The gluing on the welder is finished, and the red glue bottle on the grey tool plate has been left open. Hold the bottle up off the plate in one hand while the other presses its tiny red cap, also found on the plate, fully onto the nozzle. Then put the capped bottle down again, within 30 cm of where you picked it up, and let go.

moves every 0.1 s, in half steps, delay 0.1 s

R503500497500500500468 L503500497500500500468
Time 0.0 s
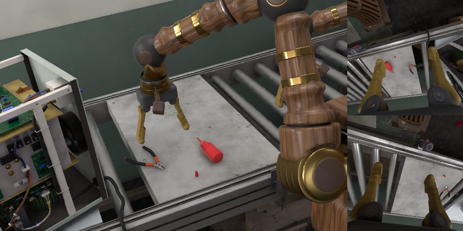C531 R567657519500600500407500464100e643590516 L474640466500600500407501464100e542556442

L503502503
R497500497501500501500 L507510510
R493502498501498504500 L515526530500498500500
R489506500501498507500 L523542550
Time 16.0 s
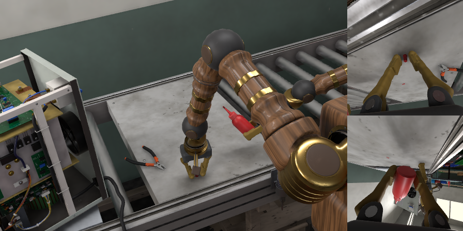C531 R531692534420561501492491401038e648631525 L489710511495597523402500478009e515589466

L500498494
hold
hold
L500490494
L499480496
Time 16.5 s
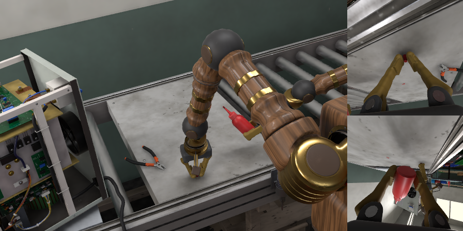C531 R531692534420561501492491401038e648631525 L490710511495597523402500478009e515589466

L501458499500498497500
L506438503500500494500
L512418513499500487500
L521406525496502479500e549486514
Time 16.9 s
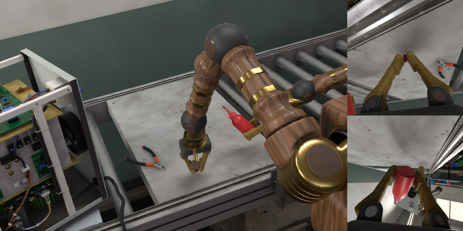C531 R531692534420561501492491401038e648631525 L490704511496597523402501478009e517585465

L530398543494504467500e539500518
L540394556493506457500e521514519
L546392563493506452500e497530520
L549392566493506449500e478542521
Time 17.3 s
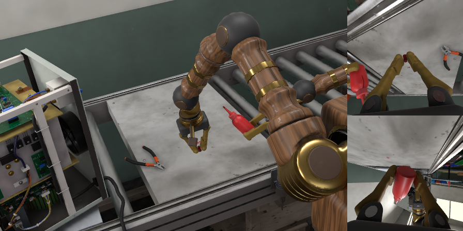C531 R532692534420560501492491401038e648631525 L495687520516597520404520480009e524580464

L551392568493506446500e464558523
L549392566493506446500
L551398562494506448500
L550410555496506452500
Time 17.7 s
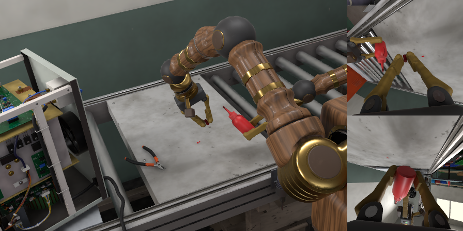C531 R531692534420561501492491401038e648631525 L503670531542589515413545481009e520583465

L547434541495504460500
L542458527497504470500
L536484512498502480500
L527502502
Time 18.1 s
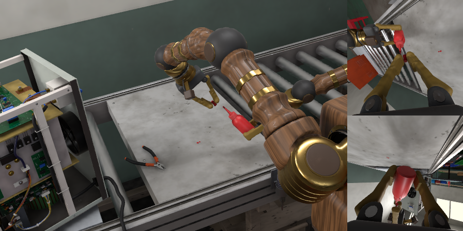C531 R531692534420561501492491401038e648631525 L509662537558581511421559482009e516589467

L520506498
L511506495
hold
hold
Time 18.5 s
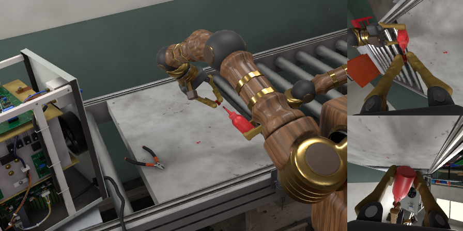C531 R531692534420561501492491401038e648631525 L511663537560579511423561482009e516590467

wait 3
L503496494
hold
hold
L506498497500502503500
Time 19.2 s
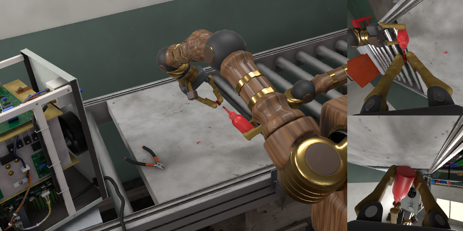C531 R531692534420561501492491401038e648631525 L511663537560579511423561482009e516590467

L509502497498502504500
L513506496497504506500
L516510496496504507500
L519514493497504506500
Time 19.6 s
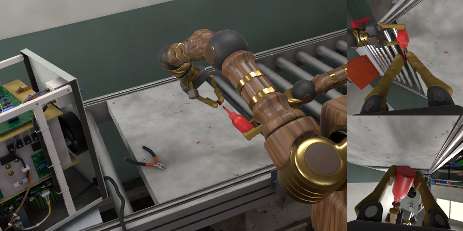C531 R531692534420561501492491401038e648631525 L512664538558581509421559482009e517590468

L520518492
L521520491
L521520491
L520520492
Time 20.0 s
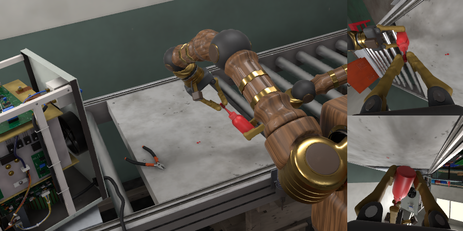C531 R532692534420561501492491401038e648631525 L515667537557582507420557483009e519590469

L520516492
L516512493
L512506492
L504498493
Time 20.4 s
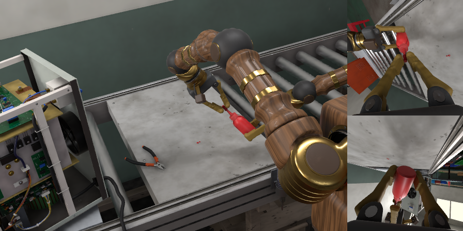C531 R532693534421561501492491401038e648632525 L516668537556582508420557483009e520590469

L499492496
L496488496
L496488496
hold
